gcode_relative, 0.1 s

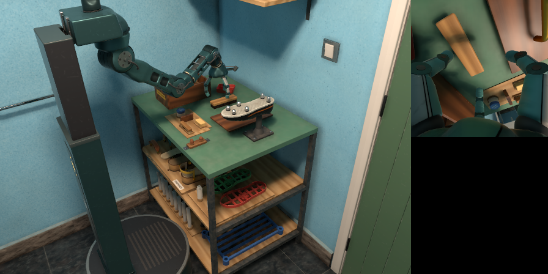R 631 171 89, 0 -9 -100, -84 -55 5, 108, tips 0 -63 153, 54 31 153, -54 31 153. Base. Camera -256 -1260 913, 40 73 -55, 86 -51 -5

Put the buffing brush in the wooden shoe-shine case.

G91 G1 X9.2 Y2.1 Z-4.2 A3.4 B0.0 C-1.1 S108.4
